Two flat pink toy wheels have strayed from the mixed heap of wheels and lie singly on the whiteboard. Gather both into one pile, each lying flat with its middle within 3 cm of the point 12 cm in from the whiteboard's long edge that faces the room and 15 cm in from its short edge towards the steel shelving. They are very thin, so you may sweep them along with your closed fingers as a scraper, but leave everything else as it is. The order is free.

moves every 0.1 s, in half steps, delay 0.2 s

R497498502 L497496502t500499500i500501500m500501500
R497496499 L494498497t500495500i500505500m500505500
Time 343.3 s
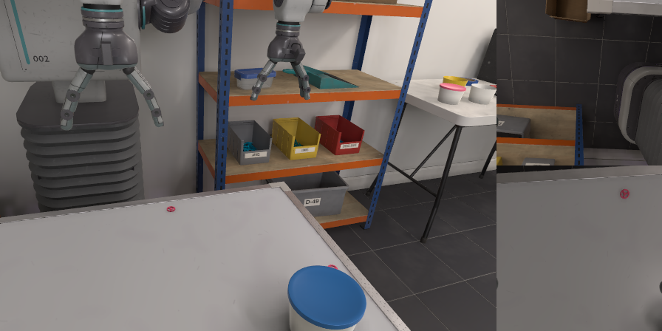C526 R446555396500600500593500536126t500425646i512574647m488574647e350507395 L525564485500600500407500464126t500575645i512426647m488426647e496472569

R500496496 L486502487500502500500i500505500m500505500
R502494492 L475506477t500495500i500505500m500505500
R503494489 L467508471500502500500t500496500i500504500m500504500
R504492486 L461512465500502500500t500496500i500505500m500505500
R503492485 L458514460499504498500i500504500m500504500
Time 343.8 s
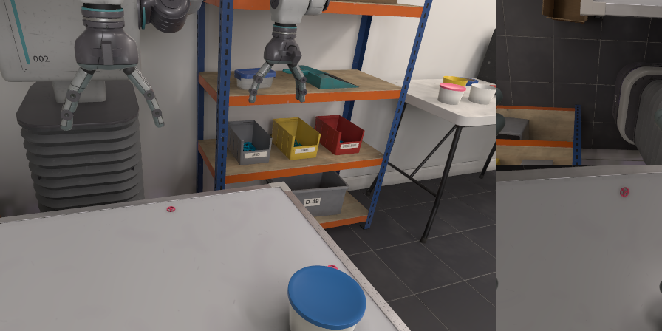C526 R447555394499600500593501536126t500425646i512574647m488574647e351507395 L520566480500600500406500465117t500568646i512434647m488434647e499473566

R503492482 L454516457t500497500i500504500m500504500
R503492482 L453518456500502500500t500497500i500504500m500504500
R503492482 L453518456500502500500t500497500i500504500m500504500
R504492484 L456518456498504501500t500497500i500504500m500504500
R504492484 L454518457t500497500i500504500m500504500
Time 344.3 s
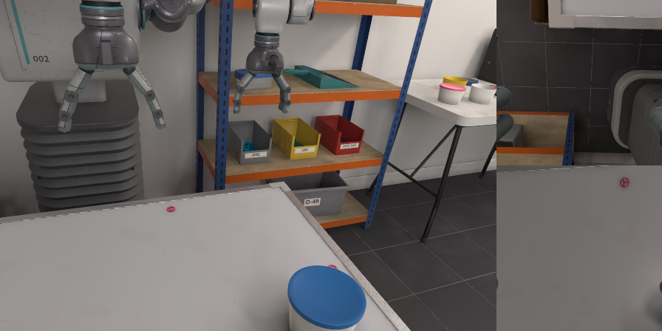C526 R448554390499600500593501536126t500425646i512574647m488574647e352507396 L510571470500600501405500468107t500563646i512440647m488440647e508476557

R505492485 L454520457500502500500t500497500i500504500m500504500e542530445
R504492484 L454520457500502500500t500497500i500504500m500504500e540528442
R503492482 L456520456t500497500i500504500m500504500
R504492484 L456522456497504499500t500497500i500504500m500504500
R504494486 L455524459t500496500i500504500m500504500
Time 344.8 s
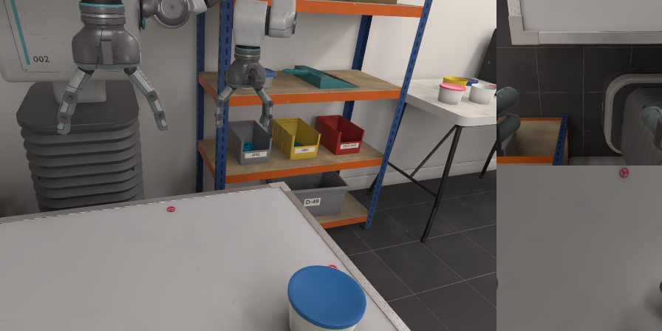C526 R450552385499600500593501536126t500425646i512574647m488574647e355506397 L499577458500600501405500470096t500558646i512445647m488445647e517483544

R501494490 L457524458i500505500m500505500
R500494493 L457522458500502500500t500496500i500505500m500505500
R498494497 L456524456500504500500t500496500i500505500m500505500
R497496499 L455526459t500496500i500505500m500505500
L458526460498502501500t500496500i500505500m500505500
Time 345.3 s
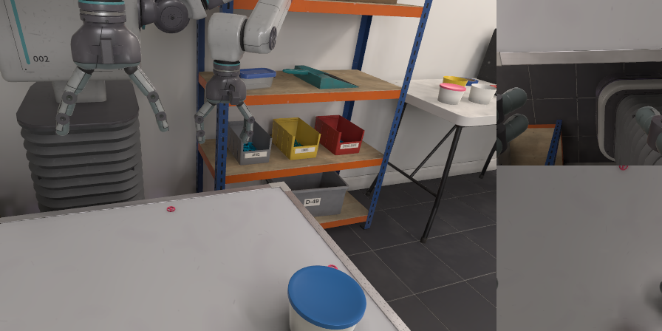C526 R452552382499600500593501536126t500425646i512574647m488574647e357506398 L488584447500600501404501473084t500553646i512452647m488452647e520482524

L458528460498504501500t500496500i500505500m500505500
L458528460t500496500i500505500m500505500
L458530460t500496500i500505500m500505500
L459532461498502501500t500496500i500505500m500505500e487514422
L460532463498504501500t500496500i500505500m500505500e499536436
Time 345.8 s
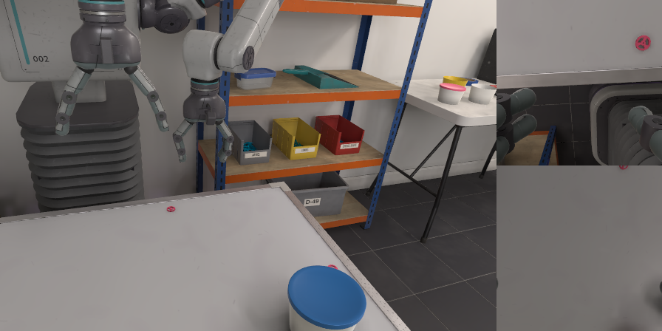C526 R452552382499600500593501536126t500425646i512574647m488574647e357506398 L478592436500600501403500475071t500547646i512459647m488459647e516479502

L465532467t500496500i500505500m500505500e505548446
L469528472497502499500t500496500i500505500m500505500e502544452
L475522477497502499500t500495500i500505500m500505500e502536464
L482516485500504500500t500495500i500505500m500505500e500528472
L490508492500502500500t500495500i500505500m500505500e503522485
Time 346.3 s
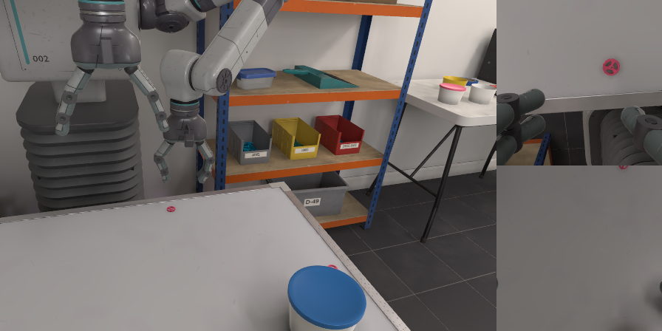C526 R452552382499600500593501536126t500425646i512574647m488574647e357506398 L469601428500600500403500477057t500540646i512467647m488467647e516487489

L494502497t500495500i500505500m500505500
Lt500495500i500505500m500505500
Lt500495500i500505500m500505500
Lt500494500i500505500m500505500
Lt500494500i500505500m500505500
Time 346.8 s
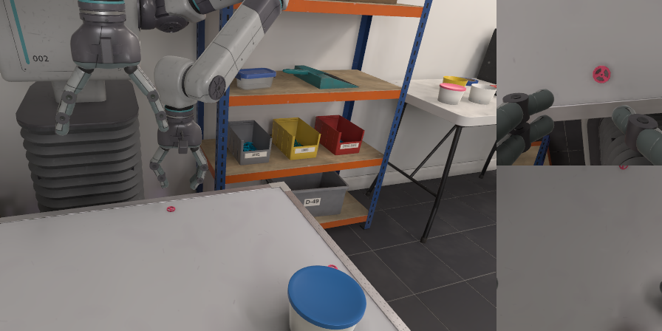C526 R451552382499600500593501536126t500425646i512574647m488574647e357506398 L468602427500600500402500478043t500534646i512473647m488473647e516490487

Lt500494500i500505500m500505500
R495494503 L499494503t500494500i500505500m500505500
Lt500494500i500505500m500505500
L497494502t500494500i500505500m500505500
Lt500494500i500506500m500506500
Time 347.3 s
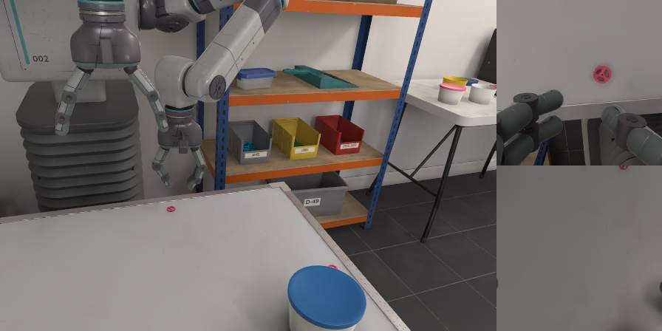C526 R451551382500600500593501536126t500425646i512574647m488574647e356506398 L468601427500600500402500478027t500525646i512481647m488481647e517489488

Lt500494500i500506500m500506500
Lt500494500i500506500m500506500
Lt500494500i500505500m500505500
Lt500494500
Lt500497499i500502499m500502499
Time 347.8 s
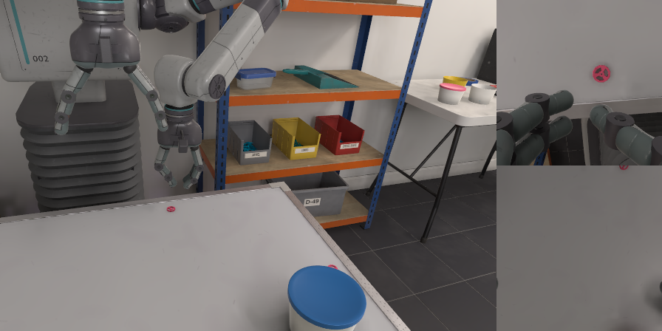C526 R451551382499600500593501536126t500425646i512574647m488574647e356506398 L468601427500600500402500478008t500515646i512489647m488489647e516489488

L496498500t500493497i500506498m500506498
L484502493500502500500t500498500i500501500m500501500
L468508484500504500500
L454516476500506500500i500498501m500498501e477518444
Re505502501 L447524473499506498500e481536444
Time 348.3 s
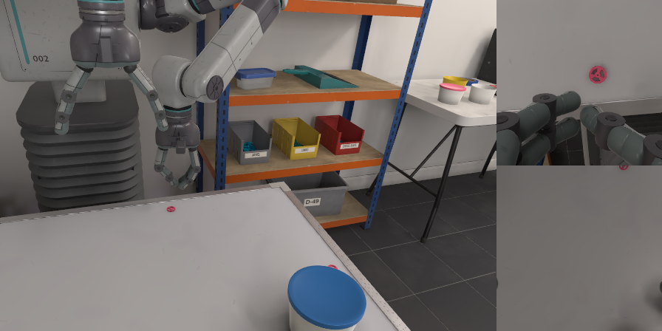C526 R451551382499600500593501536126t500425646i512574647m488574647e356506398 L465602425500600500402500480001t500510645i512492646m488492646e515489484

L452530477499508498500i500499500m500499500e483542447
L462532483500506500500e479530452
L475528489498506501500
L486526496498506501500
L497516499
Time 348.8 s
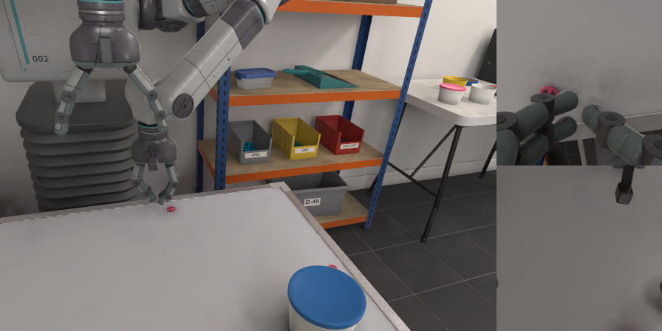C526 R451551382499600500593501536126t500425646i512574647m488574647e356506398 L455610420500600501401500485003t500511646i512491647m488491647e510496472

L505512501
L518504503
L530500503
L542498501500502500500
L552498498502506499500
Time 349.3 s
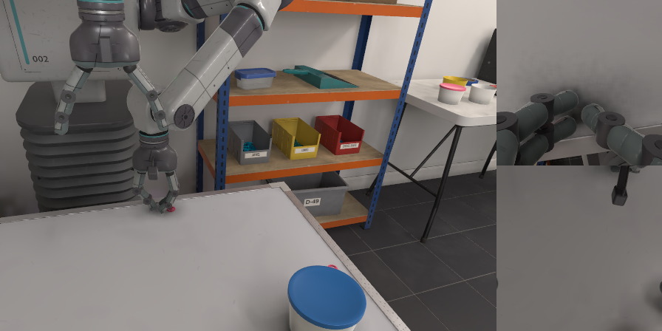C526 R451551382500600500593500536126t500425646i512574647m488574647e356506398 L458613420500600500401500487003t500511646i512491647m488491647e511497473

L556498497502506499500
L555498496499506498500
L555498496499506498500
L554498497500506500500
L555498496500506500500
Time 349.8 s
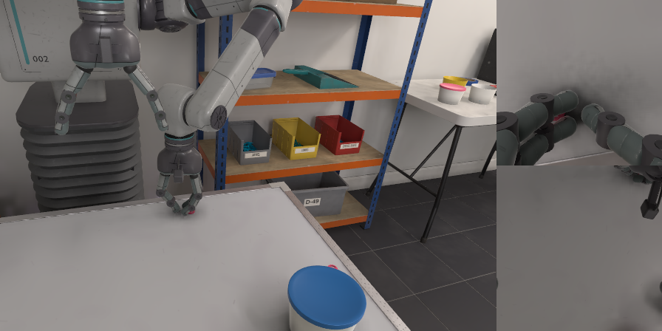C526 R451551382499600500593501536126t500425646i512574647m488574647e356506398 L472613419500600500400500492003t500511646i512491647m488491647e516499480

L554498497500506500500
L555498496499506498500
L555498496499506498500
L555498496501506497500
L553498495502506499500
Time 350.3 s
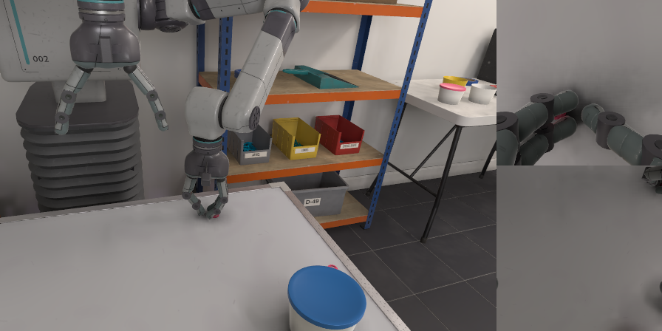C526 R451551382499600500593501536126t500425646i512574647m488574647e356506398 L487613417500600500400500497003t500511646i512491647m488491647e520501487

L555498496500506500500
L554498497500506500500t500500499
L554498497499506498500
L550498494499504498500
L542498496500504500500
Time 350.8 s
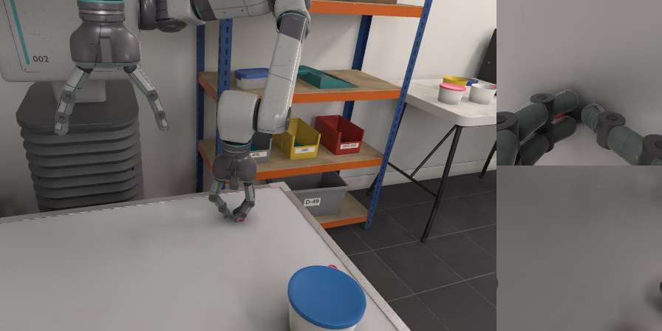C526 R451551382499600500593501536126t500425646i512574647m488574647e356506397 L503614415500600500400500503002t500510645i512491646m488491646e522503492

L531498498
L516496500t500500501
L504496500
Li500498501
Li500499500
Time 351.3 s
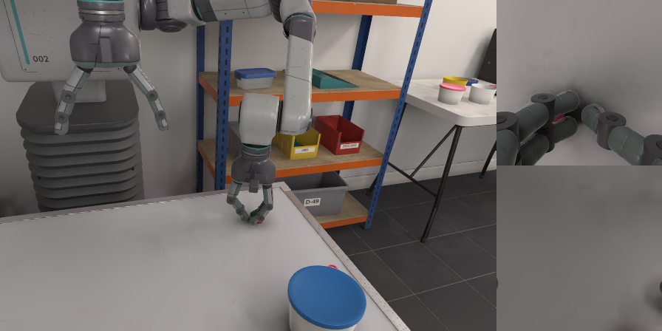C526 R451551382499600500593501536126t500425646i512574647m488574647e356506397 L508613415500600500400500505003t500510645i512491647m488491646e523504493

L498496501499498498500
L497490499500488500500
L497484499499476503500
L500474496500466504500
L503470494499462505500
L512470488499460505500
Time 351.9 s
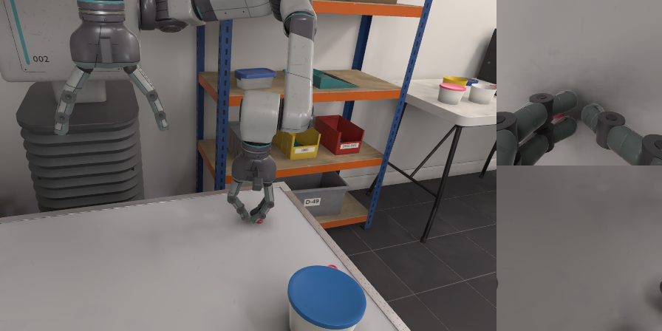C526 R451551382499600500593501536126t500425646i512574647m488574647e356506397 L508611414498600500401498490003t500511646i512490646m488491646e523503494

L520474486499460505500
L526478480499460505500e501510497
L527482479498462504500
L528486481498462504500
L527486482498462504500
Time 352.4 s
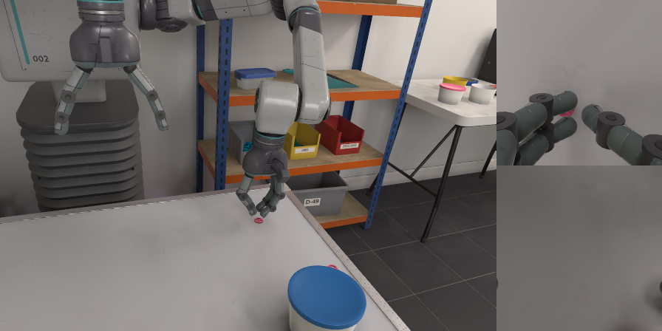C526 R451551382499600500593501536126t500425646i512574647m488574647e356505398 L514606409494600497410493456003t500511646i512490646m488491646e523503495

L528488481498462504500
L530490480496460505500
L529492483495462503500
L529492483495460503500
L530492480497460502500
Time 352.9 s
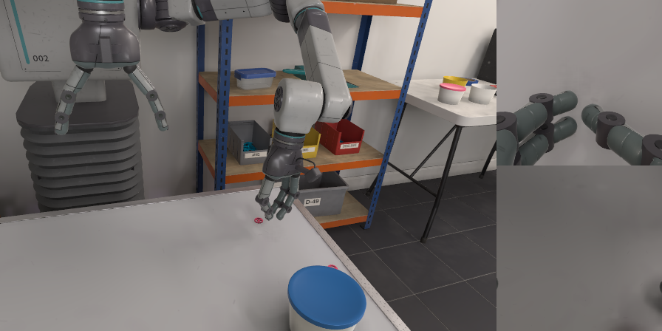C526 R451551382499600500593501536126t500425646i512574647m488574647e356505398 L522604404492599492431488429003t500511646i512490646m488491646e523504495

L530496480497460502500
L530496480494462501500
L529496483494462501500
L528494481494460501500
L528494481494460501500
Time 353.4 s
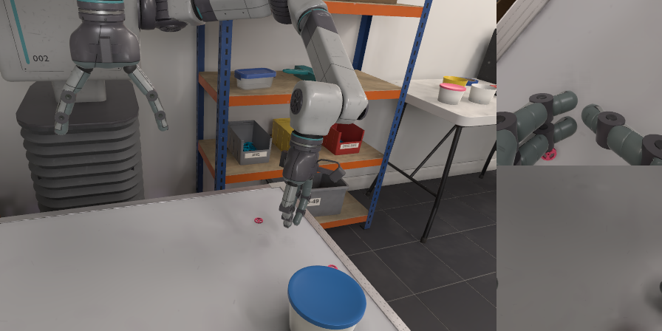C526 R451551382499600500593501536126t500425646i512574647m488574647e356505398 L531603398494599485463483409003t500511646i512490646m488491646e523504493

L528496481494462501500
L528498481496460500500e496516481
L528500481496460500500e495516480
L527500482495460499500
L525496483495462499500
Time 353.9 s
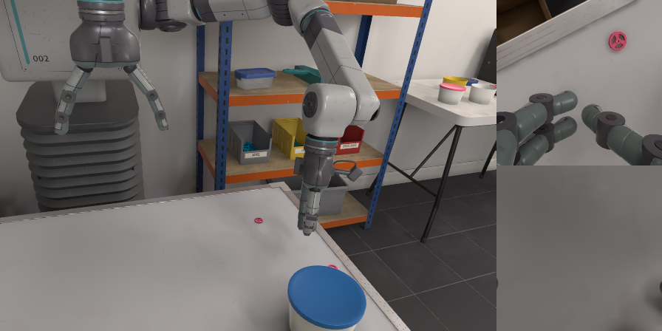C526 R451552382499600500593501536126t500425646i512574647m488574647e356506397 L538604393498598480494480402003t500511646i512490646m488491646e522506490

L518496487495462499500
L513498490495466499500
L508496493495470499500
hold
L497494499499494498500
